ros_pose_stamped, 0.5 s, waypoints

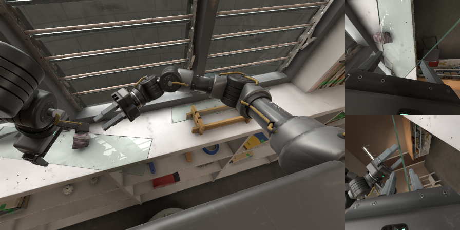R 449 126 234, -45 88 -13, -1 -16 -99, 36. L 411 260 226, 20 33 -92, -91 41 -5, 103. Base. Camera 125 -19 613, 61 -17 -78, -27 -96 0
right_pose: {position: {x: 0.4489, y: 0.1259, z: 0.2339}, orientation: {x: -0.739, y: -0.146, z: 0.177, w: 0.633}}
right_gripper: {position: 0.0359}
left_pose: {position: {x: 0.4112, y: 0.2602, z: 0.2262}, orientation: {x: -0.538, y: 0.820, z: 0.085, w: 0.177}}
left_gripper: {position: 0.1028}
base: {forward: 0.0000, left: 0.0000, turn_left: 0.000}

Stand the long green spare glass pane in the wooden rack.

right_pose: {position: {x: 0.4482, y: 0.1302, z: 0.2336}, orientation: {x: -0.738, y: -0.140, z: 0.177, w: 0.635}}
left_pose: {position: {x: 0.4002, y: 0.2312, z: 0.2360}, orientation: {x: -0.525, y: 0.829, z: 0.077, w: 0.174}}
left_gripper: {position: 0.0927}
